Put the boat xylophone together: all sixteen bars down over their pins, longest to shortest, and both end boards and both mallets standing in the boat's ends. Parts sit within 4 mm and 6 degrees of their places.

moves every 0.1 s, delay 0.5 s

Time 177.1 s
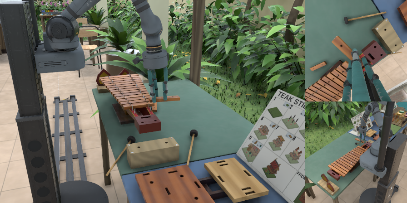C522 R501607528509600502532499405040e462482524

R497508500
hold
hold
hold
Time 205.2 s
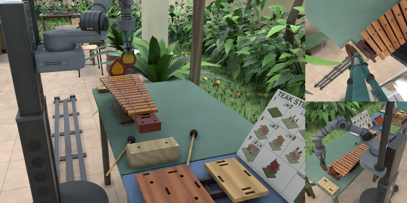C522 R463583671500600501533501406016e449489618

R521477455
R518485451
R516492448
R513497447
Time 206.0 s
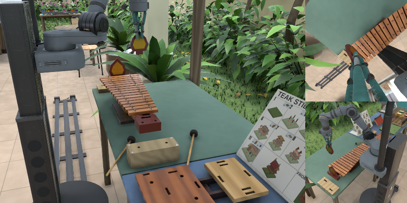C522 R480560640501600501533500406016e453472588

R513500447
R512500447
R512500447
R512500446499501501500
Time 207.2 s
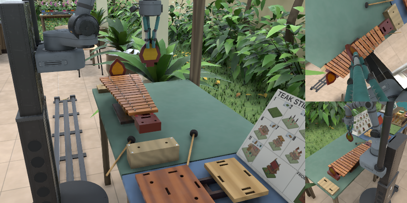C522 R498560570500600500533500405016e449466545

R497524451
R493530456
R490534460
R488536463
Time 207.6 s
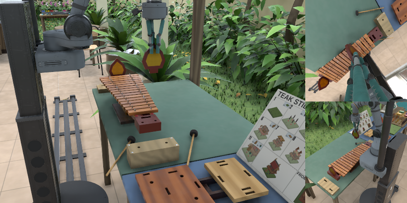C522 R502563547500600501532501405016e449467535

R487537465
R488536468
R490533473500500500500
R493525484
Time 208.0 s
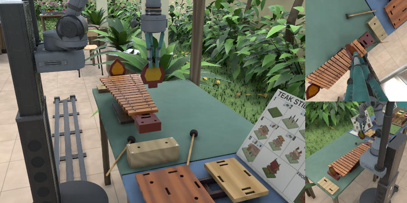C522 R500576528500600500532500405016e451469526

R497516493
R499508499
hold
hold
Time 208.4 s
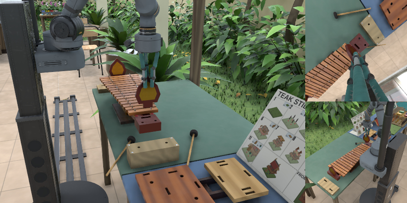C522 R495592513500600500532501405016e456474518

hold
R500500501
R500502501501500500500
R500504501
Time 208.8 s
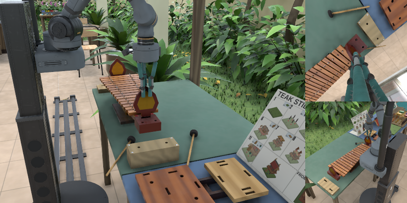C522 R495597512500600500532500405016e459476517

R500505500
R500506500
R500506500
R500505500
R500505500
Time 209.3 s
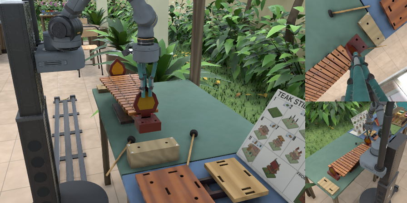C522 R495597512500600501532501405016e459477516

R500505500
R500505500
R500505500
R500506500
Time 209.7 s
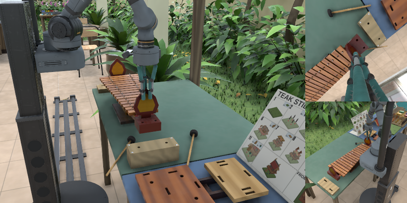C522 R495600512500600501532501405016e461478516

R500506500
Re498504498
R500500500e499501500
Re501499501
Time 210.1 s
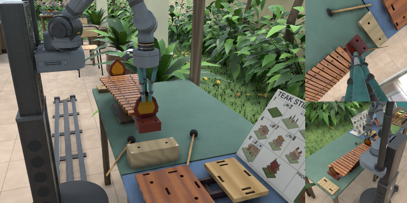C522 R495602512500600501532501405016e462479516

hold
hold
hold
hold
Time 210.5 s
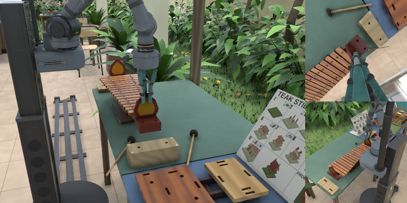C522 R494603512500600501532501405016e462480515

hold
R500500500500500500517
hold
R500500500
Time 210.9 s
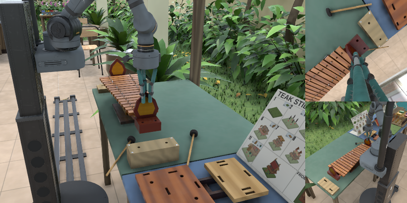C522 R495603512500600501532501405016e463480516

hold
hold
hold
R500497500
R500491500
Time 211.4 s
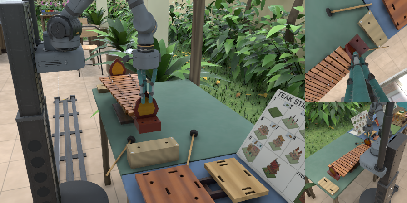C522 R495603512500600501532501405026e463480516

R500480500
R498467500
R489463498500504500496
R473472495500511500500
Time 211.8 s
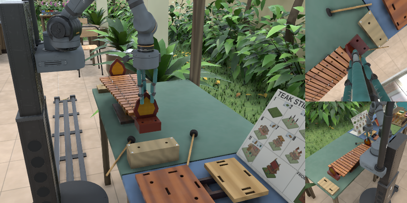C522 R495603512500600501532501405033e462480516

R461485493500516500500
R458498492500519501500
R462507492500519501500
R469514492500519501500
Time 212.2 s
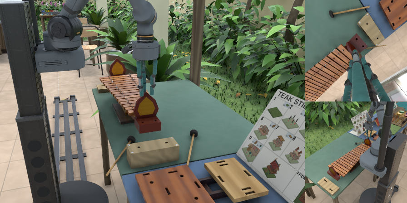C522 R493590512500600501530501405032e453473517

R477518491500519501500
R483523491501519501500e506511486
R490529490500519500500e512515485
R496534489500519500500e521520484
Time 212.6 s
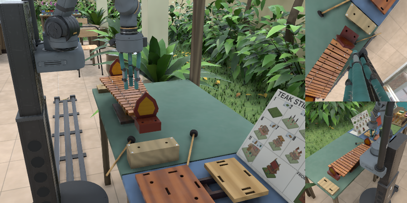C522 R476588508501600501504501400030e440468515

R502538490500519500500e530527483
R508542489500519500500e534532482
R511544489500519500500
R511544488500519500500
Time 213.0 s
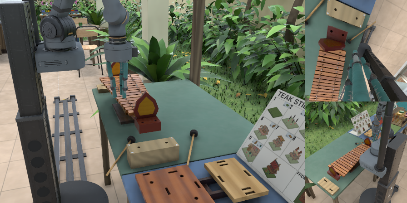C522 R468600503500600501472501404030e443472510

R511542489499518499500
R510540490499517499500
R508533492499514499500
R505522494500509499500
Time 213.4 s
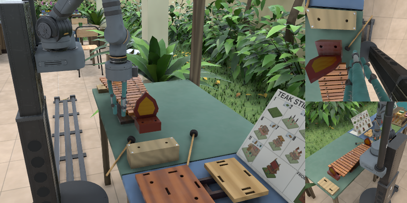C522 R472619499499600501446501416030e457485502

R503511496500505499500
hold
R501500500
hold
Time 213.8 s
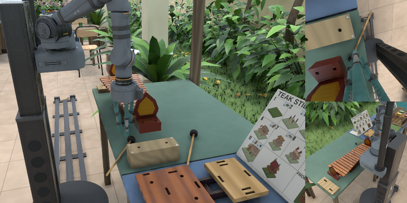C522 R475634495500600500429500430030e466502497

R501500500
hold
R500500500
R499503500
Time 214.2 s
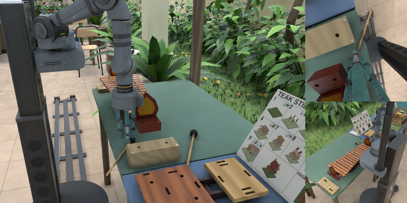C522 R476637494500600500426501433030e466505496

R499509500
R499516500
R498522500499500501500
R499524500
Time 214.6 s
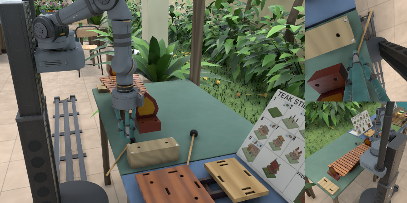C522 R476637494500600500426501433030e466505497

R501520500
R499512500
R499505500
hold
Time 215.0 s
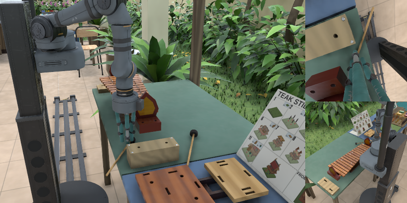C522 R475643494500600500426500433030e468511496

hold
R500499500500500500477
hold
R500500499
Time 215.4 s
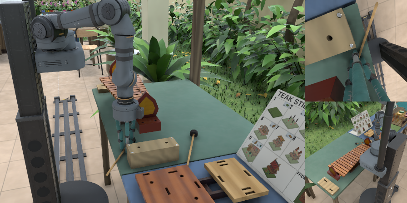C522 R475649494500600500426499433030e469517496

hold
hold
hold
hold
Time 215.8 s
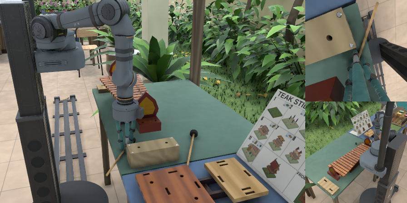C522 R475649494500600500426499433024e468517496

hold
hold
hold
hold
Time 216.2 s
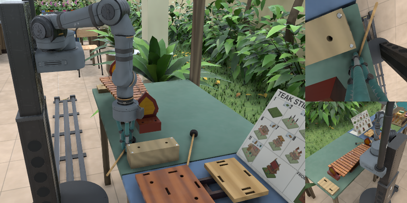C522 R475649494499600500426499433014e469517496

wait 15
R500494500
R497487499
R487482496501500499500e475483497
R478479494503501498500e456482493
R482470496507503494500e458475485
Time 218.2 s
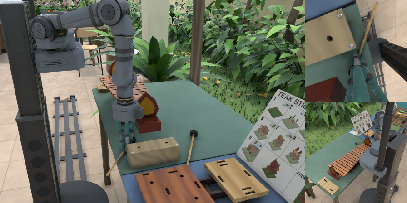C522 R475649494499600500426499433013e469517496

R494463498512504490500e467467475
R502454499515505487500
R500501499500500501500
hold
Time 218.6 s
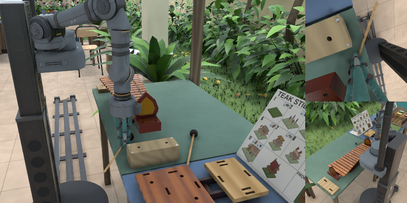C522 R470642492501600501425501433013e459510495

hold
hold
hold
R500497498501501500500
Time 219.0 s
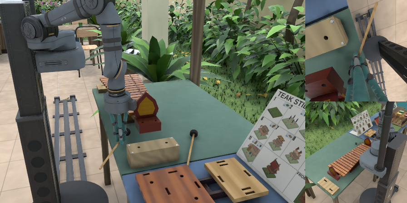C522 R469640493502600504425504434013e456508494

R500493497502500501500
R501491497503500502500
R502490497504500502500
R501490497504500502500
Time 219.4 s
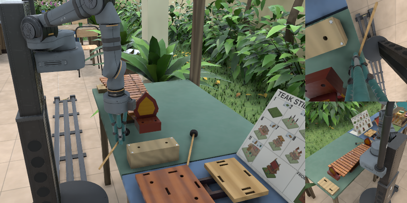C522 R469640493502600504425504434013e456508494

R499489497504500502500
R500490497503500502500e509491491
R500493497502500502500
R501497499
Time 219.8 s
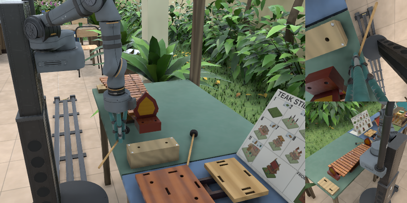C522 R470636491500600508425506434013e457505490

hold
R499499500500500500500
hold
R500499500501500500500
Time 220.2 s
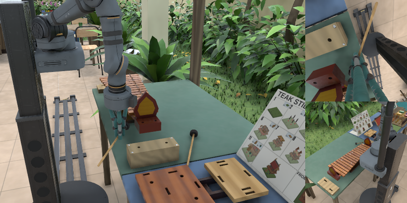C522 R470632490498599513425507434013e460501486

R501495499502500501500
R501488496504499502500
R501479493508499504500
R501472490510499505500
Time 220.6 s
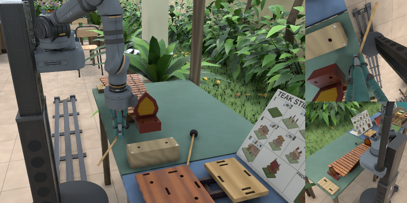C522 R470631490497599513425507434013e460501486

R501468489511500506500
R502465490512500505500
R506463494513501502500
R509462498514503498500
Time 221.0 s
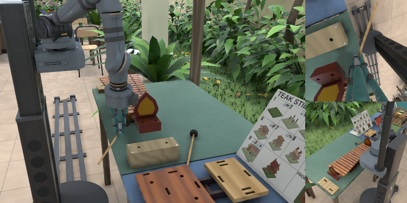C522 R470624488493597522425510434013e459498484

R512465503514506494500
R514468507513508491500
R515471510512508488500
R516473512511509487500
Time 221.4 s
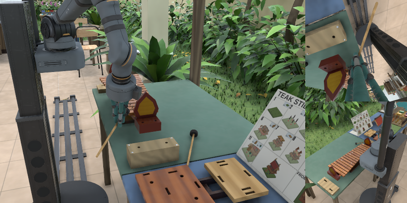C522 R472611485489592536424516437013e455494480

R516474513511509487500
R516474513511509487500
R516475512512509488500
R515475512513508488500
